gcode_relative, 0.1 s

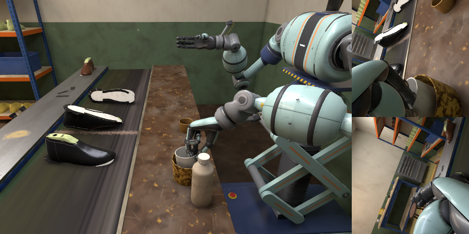R 524 -191 1039, 76 63 15, 65 -73 -19, 96, tips 15 -12 123, 21 106 124, 4 106 125, -13 107 122. L 539 295 774, 32 26 -91, -65 76 -1, 0, tips 15 -38 124, 23 -51 125, 4 -51 125, -10 -43 56. Camera 620 834 1171, -4 -89 -45, -100 4 0

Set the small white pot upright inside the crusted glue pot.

T2 G91 G1 X0.5 Y0.6 Z-4.8
